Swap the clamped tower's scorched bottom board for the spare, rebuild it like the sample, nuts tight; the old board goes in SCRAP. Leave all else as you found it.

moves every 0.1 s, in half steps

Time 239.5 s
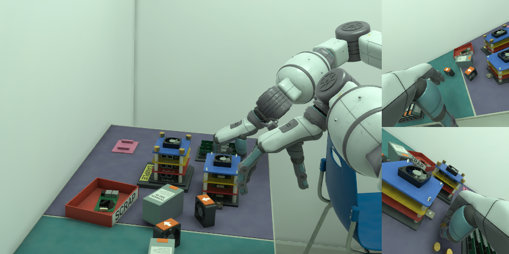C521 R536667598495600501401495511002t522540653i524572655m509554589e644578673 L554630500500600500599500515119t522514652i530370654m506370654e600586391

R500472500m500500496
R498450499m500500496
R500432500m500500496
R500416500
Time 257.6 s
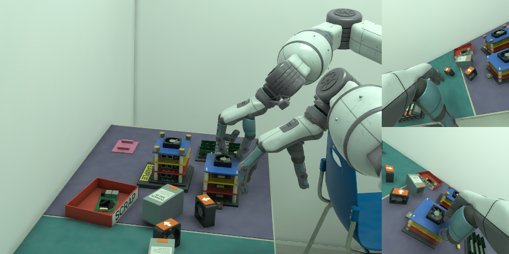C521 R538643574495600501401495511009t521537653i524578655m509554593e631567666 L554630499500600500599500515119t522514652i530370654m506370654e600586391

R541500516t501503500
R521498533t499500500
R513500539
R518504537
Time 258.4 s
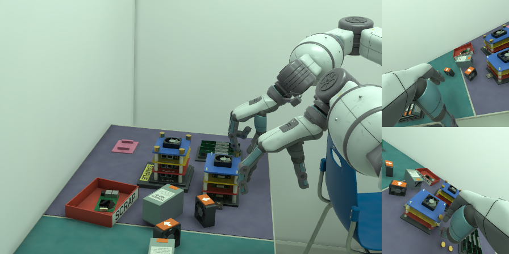C521 R546643582494600500401494511006t521539653i524576655m509554593e644573673 L554630500500600500599500515119t522514652i530370654m506370654e600586391

Ri500501500
Ri499502501
hold
R499500502
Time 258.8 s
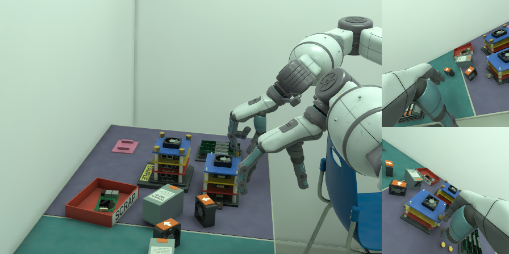C521 R546643582495600501401495511007t521538653i523578655m509554593e644573673 L554630500500600500599500515119t522514652i530370654m506370654e600586391

hold
hold
hold
R489500503
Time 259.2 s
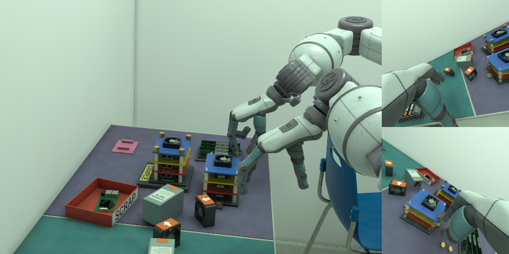C521 R545643583495600501401495511007t521538653i523578655m509554593e644573673 L554630500500600500599500515119t522514652i530370654m506370654e600586391

R477500506
R475502501500490500500
R479502492500480500500
R488500484500476500500
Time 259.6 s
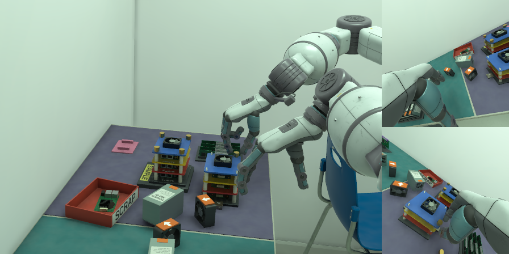C521 R541643582495600500400495502007t521538653i523578655m509554593e642572672 L554630500500600500599500515119t522514652i530370654m506370654e600586391

R494498479500476500500
R497502482499474502500
R502504488498476501500
R504504495498486499500
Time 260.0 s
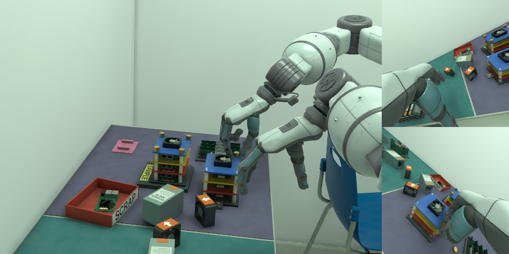C521 R540643579495600499401495484008t521538653i523578655m509554593e643572672 L554630500500600500599500515119t522514652i530370654m506370654e600586391

hold
hold
Ri500499499
Rt500501500i500496499
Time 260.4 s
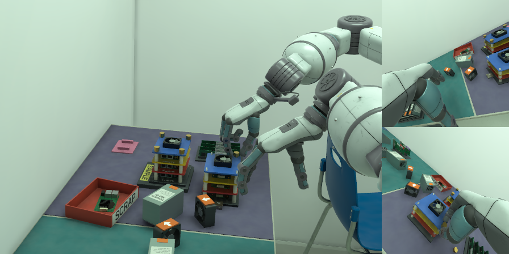C521 R540643579495600499401495484007t521538653i523577655m509554593e643572672 L554630500500600500599500515119t522514652i530370654m506370654e600586391

Rt500505500i501494500
Ri500496500
Rt500501500i501495500
Rt500503499
Rt501509497i502490497m500500497
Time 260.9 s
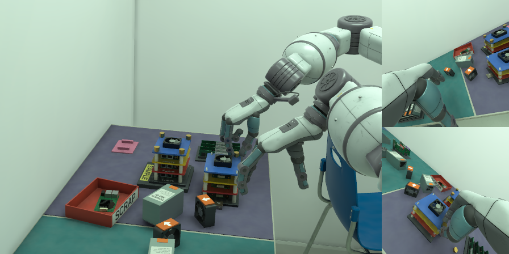C521 R540643579495600499401495484003t521541653i524573656m509554593e643572672 L554630500500600500599500515119t522514652i530370654m506370654e600586391

Rt501516495i502485494m500499496
Rt502516495i503484494
R500500500500502500500t502516495m500500496
R500500500500518500500t502516495m500500496
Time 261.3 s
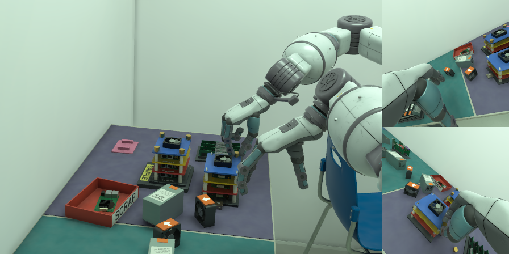C521 R540643579495600499401495484001t521542653i525572655m509554588e643572672 L554630500500600500599500515119t522514652i530370654m506370654e600586391

R500500500500536500500m500500496e472494488
R498500499502546501500m500500496
R498500499502548501500
R498500499502548501500t504516495m500500496
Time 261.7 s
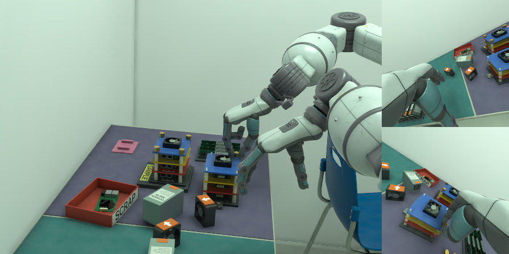C521 R540643579494600501402494519000t519542653i526571655m509554583e636570669 L554630500500600500599500515119t522514652i530370654m506370654e600586391

R498500499502546499500
R498500499502546499500
R498500499502544499500i501486495m500501498
R500500500502528501500
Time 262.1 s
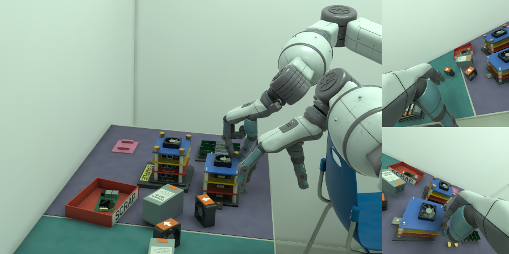C521 R540643578495600502413495549001t519542653i525571655m509555579e625564662 L554630500500600500599500515119t522514652i530370654m506370654e600586391

Rt506516495m500502499
hold
R499500502501500498500
hold
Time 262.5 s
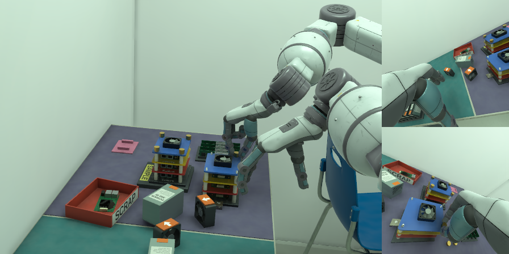C521 R540643579495600503414495551002t520542653i525571654m509556579e623563661 L554630500500600500599500515119t522514652i530370654m506370654e600586391

hold
Rt505512497i501490497
Rt502504499i501496499
Rt500499500i500501500
R498500499
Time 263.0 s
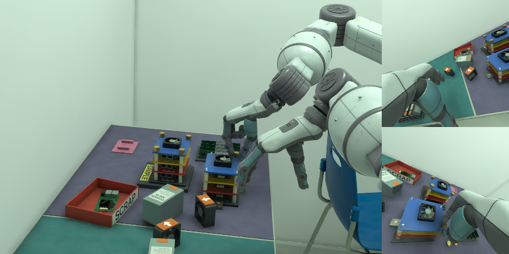C521 R540643579496600503414495551004t520540653i525573655m509556579e623563661 L554630500500600500599500515119t522514652i530370654m506370654e600586391

Ri500501500
Rt501500500i500501500
Rt501498500i500503500
Rt501497500
hold
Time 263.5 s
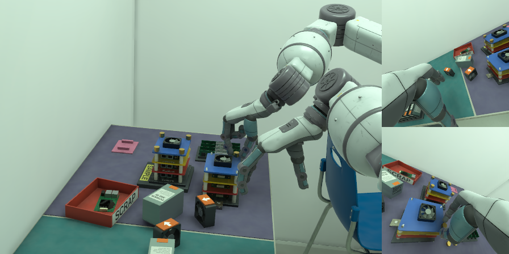C521 R540643579496600503414495551008t520537653i525576655m509556579e623563661 L554630500500600500599500515119t522514652i530370654m506370654e600586391

Rt500499500i499502500m500499503
R500500500500494500500t501500500i499502500m500499507
R500500500500462500500i499502500m500500507
R501500502498428499500i499502500m500500503
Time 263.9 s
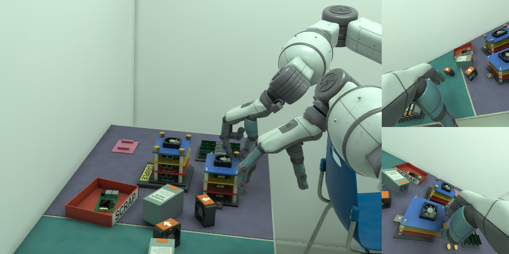C521 R540643578496600503406495534009t521537653i524578655m509555586e626564663 L554630499500600500599500515119t522514652i530370654m506370654e600586391

R503500503498414501500m500498505e596554556
R503502503498414501500m500498505
R499502502498440501500
R498500499496474501500m499500503
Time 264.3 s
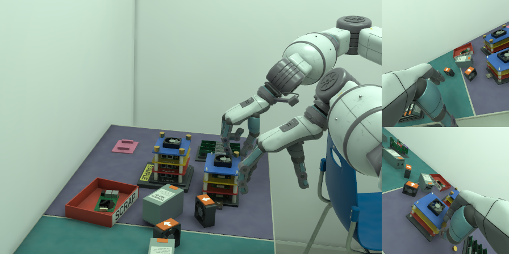C521 R540643579494600500401495484009t521537653i523579655m509553590e642572672 L554630500500600500599500515119t522514652i530370654m506370654e600586391

Rm499501502
hold
R500500500500500500500
hold
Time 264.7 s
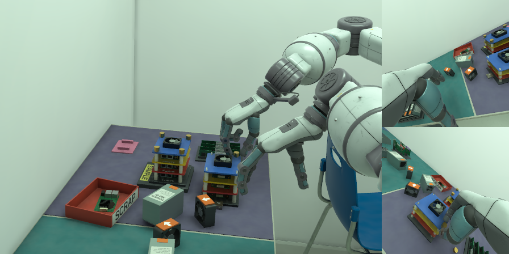C521 R540643578495600499402495483009t521537653i523579655m508554592e643573672 L554630500500600500599500515119t522514652i530370654m506370654e600586390

Rm500500501
Rt500503500i500497500
Rt500504500i500495500
Rt500504500
Rt500504500i500495500
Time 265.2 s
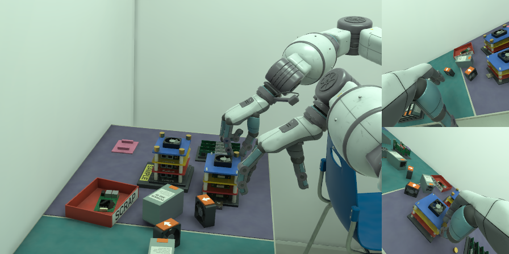C521 R540643578495600499402495483004t521540653i524575655m508554593e643573672 L554630500500600500599500515119t522514652i530370654m506370654e600586391

Rt500499500i500495500
Ri501495500
Rt501505499i501496499m500500499
Rt501512497i502490496m500500497
Rt502518495i503485494m500499496
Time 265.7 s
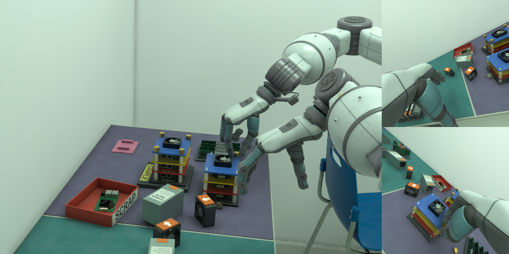C521 R540643578495600499402495483002t521540653i524572655m508554592e643573672 L554630500500600500599500515119t522514652i530370654m506370654e600586391

Ri502485494m500500496
R500500500500512500500i502484494m500500496
R500500500500532500500m501500496
R500500500500544500500m501500496
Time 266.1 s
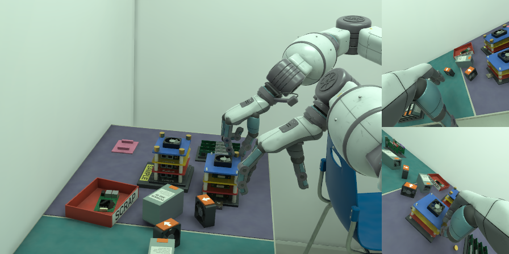C521 R540643578495600499400495494001t520541653i524572655m508554586e641572671 L554630500500600500599500515119t522514652i530370654m506370654e600586391

R500500500502546501500
R500500500502546499500m500500496
R500500500502546499500
R500500500502546501500t505516495m500500496
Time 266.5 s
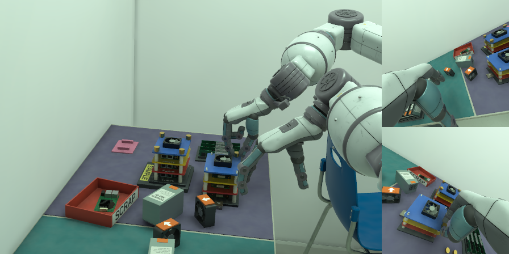C521 R540643578495600501404495528001t519542653i524571654m509554582e631567666 L554630500500600500599500515119t522514652i530370654m506370654e600586391

R500500500502548501500
R500500500502536501500i503486495m500501498
hold
hold
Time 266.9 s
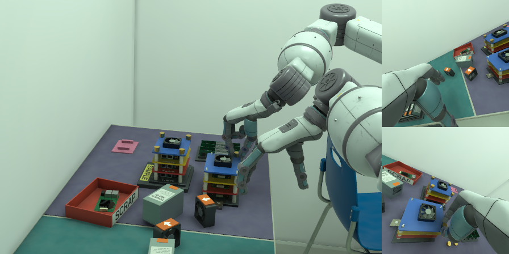C521 R540643579495600503414494551001t519542653i525571654m509555579e624563661 L554630499500600500599500515119t522514652i530370654m506370654e600586391

R500500500501500498500i501486495m500501499
Rt503507498i500493498
Rt500499500i500499500m500499500
R500500500500498500500i501500500m500499501
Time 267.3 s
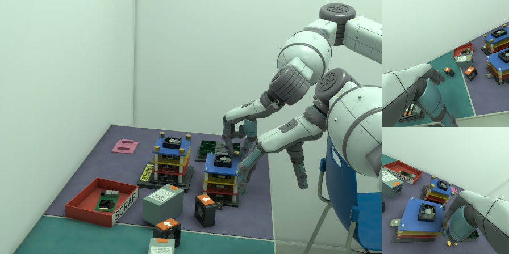C521 R540643578496600503414495551003t518541653i525572655m509555578e623563661 L554630500500600500599500515119t522514652i530370654m506370654e600586391

Ri500501500
Rt501500500
R500496500500502500500t501499500i500501500
R500482500t501494500i500506499m500500501
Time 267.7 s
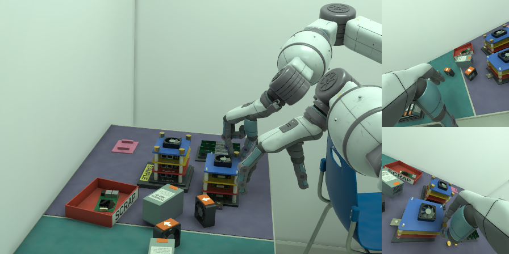C521 R540643579496600503414495550004t518539653i525574655m509555579e623563661 L554630500500600500599500515119t522514652i530370654m506370654e600586391

R499470502t502493500i499508499m500499507
R505468512500498500500t502496500i498507500m500500507
R513474527500494500500m499500508
R520486539500482500500t501501500m499500507
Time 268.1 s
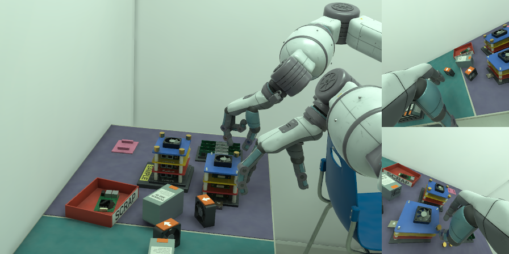C521 R541637581495600503413495549014t520534653i523582655m509554587e628562664 L554630499500600500599500515119t522514652i530370654m506370654e600586390

R522498546500468500500
R522504551498462499500
R522510551498462499500m500501502
R522522546499466502500
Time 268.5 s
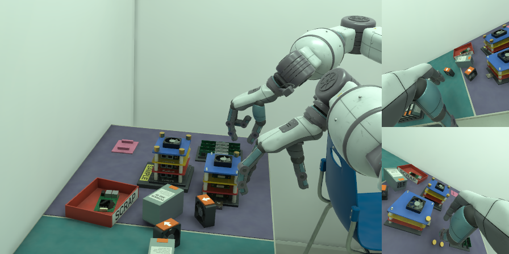C521 R546637592495600502403495525013t521535653i523582655m508554592e648574674 L554630500500600500599500515119t522514652i530370654m506370654e600586390

R520534539499470502500
R513554527498482499500
R507572517
R504578507
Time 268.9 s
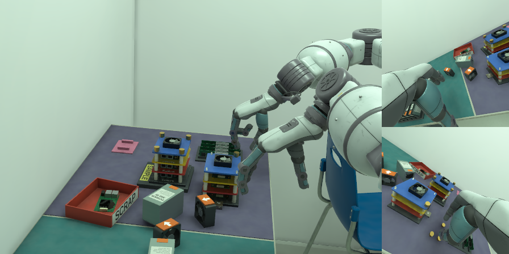C521 R549648598495600501401495511013t521535653i523582655m508555593e659583678 L554630500500600500599500515119t522514652i530370654m506370654e600586390

R501570504
R499554502
R500540500
R501524498
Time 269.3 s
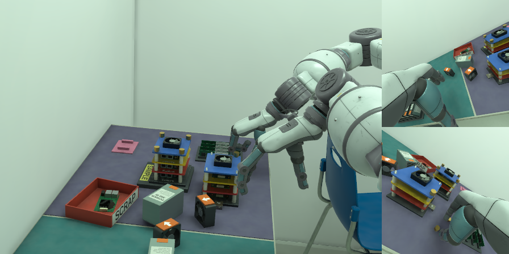C521 R549661598495600500401495512013t521535653i523582655m508555593e658583677 L554630500500600500599500515119t522514652i530370654m506370654e600586391

R501512498
R500504500
hold
hold
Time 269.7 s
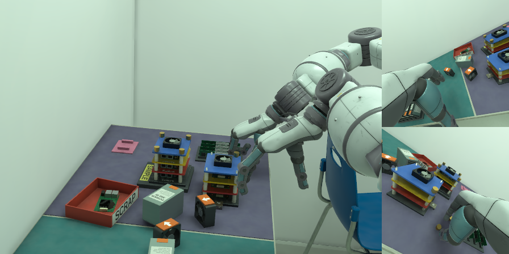C521 R549662598495600500401495512013t521535653i523582655m508555593e657583677 L554630500500600500599500515119t522514652i530370654m506370654e600586391

R500512492
R502522486
R502524488
R500520494
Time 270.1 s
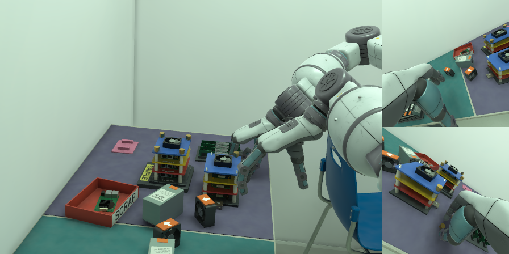C521 R549666596495600500401495512013t521535653i523582655m508555593e654581676 L554630500500600500599500515119t522514652i530370654m506370654e600586391

R501512498
hold
hold
hold
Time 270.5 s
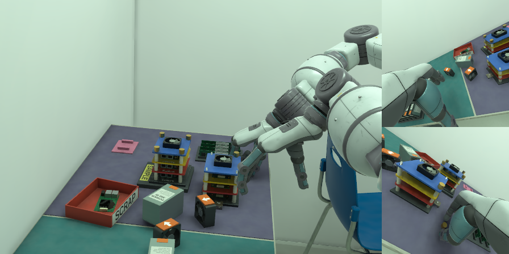C521 R550667596495600500401495512013t521535653i523582655m508555593e653581676 L554630500500600500599500515119t522514652i530370654m506370654e600586391

Ri500499500
Rt500504500i500496500
hold
Ri500496500
Rt500503500i500496500
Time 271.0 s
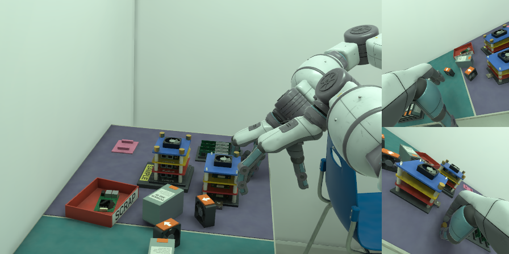C521 R550667596495600500401495512007t521538653i523578655m508555593e653581676 L554630500500600500599500515119t522514652i530370654m506370654e600586391

Rt500503500i500496500
Rt500503500i500495500
Rt500503500i500495500
Rt500499500i500499500
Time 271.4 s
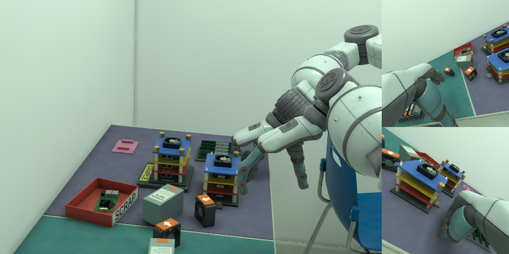C521 R549667596495600500401495512003t521540653i524574655m508555593e654581676 L554630500500600500599500515119t522514652i530370654m506370654e600586391

Rt501503499i501497499m500500499
Rt501507498i501494498m500499496
hold
R500498500i501494498m500500496
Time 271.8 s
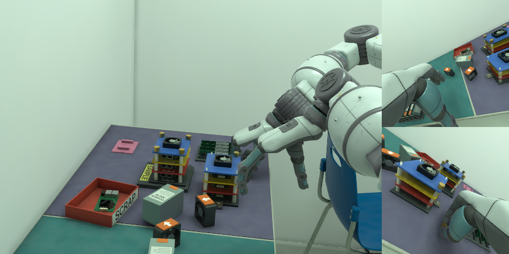C521 R549667596495600500401495512002t521541653i524573655m508554590e654581676 L554630500500600500599500515119t522514652i530370654m506370654e600586391

R500488500m500500496
R500474500m500500496
R500454500m500500496
R500438500
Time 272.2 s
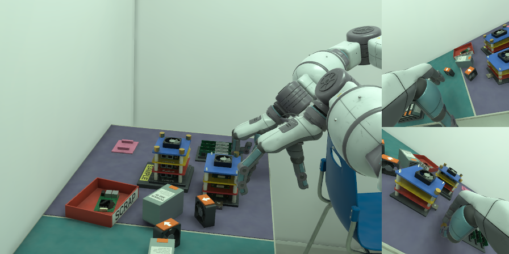C521 R549660596495600500401495512002t521541653i524573655m508554584e656582677 L554630500500600500599500515119t522514652i530370654m506370654e600586391

R498422499t501507498m500500496
R498416499
R493422489m500500496
R483436478
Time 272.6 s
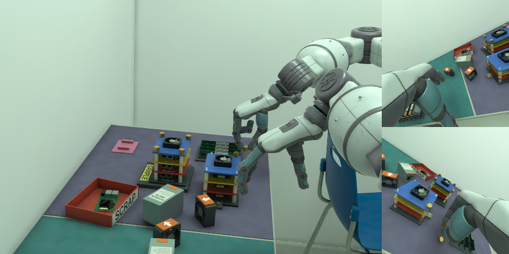C521 R549643595495600500401495512002t521542653i524573655m508554580e658581677 L554630500500600500599500515119t522514652i530370654m506370654e600586391

R466452459t501506499m500501498e438458484
R453466440
R445480425
R439486419
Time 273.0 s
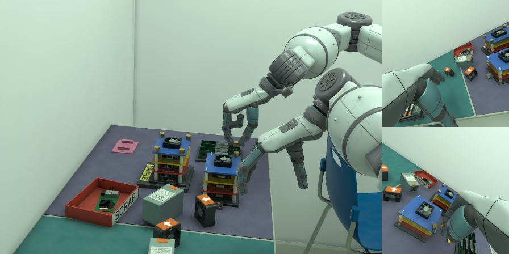C521 R540637583495600500401495512002t521542653i524573655m508555579e641570671 L554630500500600500599500515119t522514652i530370654m506370654e600586391

R439496417
R439496417
R442498422e412460438
R448500430e422472439
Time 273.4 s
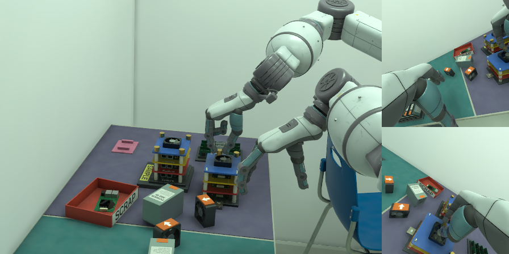C521 R526636564496600501401496512002t521542653i524573655m508555579e619557658 L554630500500600500599500515119t522514652i530370654m506370654e600586391

R455504441e436482448
R462506451
R475512465
R485514479
